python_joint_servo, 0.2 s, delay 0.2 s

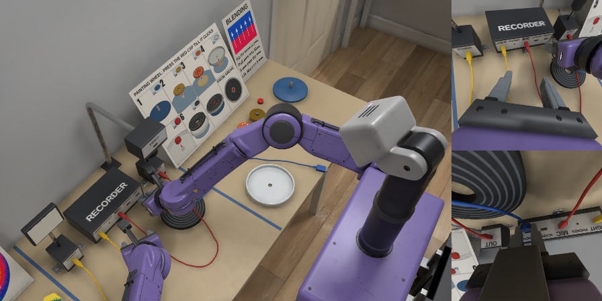R joints 110 -12 36 70 64 47 91, 670 24 47, 71 -4 -71, 5 100 0, 20. L joints 122 53 44 117 50 33 47, 569 164 113, 61 -34 -71, -48 -88 1, 59. Torso joints 725. Base. Camera 61 468 1172, 36 -51 -78, -84 -55 -2
right.servo_j([1.914, -0.206, 0.621, 1.217, 1.115, 0.818, 1.582])
right.gripper.move(0.020)
left.servo_j([2.126, 0.927, 0.763, 2.051, 0.878, 0.581, 0.824])
left.gripper.move(0.059)
torso.move(0.725)
base.move(0.000, 0.000, 0.000)

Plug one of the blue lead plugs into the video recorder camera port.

right.servo_j([1.866, -0.202, 0.628, 1.119, 1.155, 0.799, 1.498])
right.gripper.move(0.000)
left.servo_j([2.125, 0.926, 0.763, 2.049, 0.879, 0.580, 0.824])
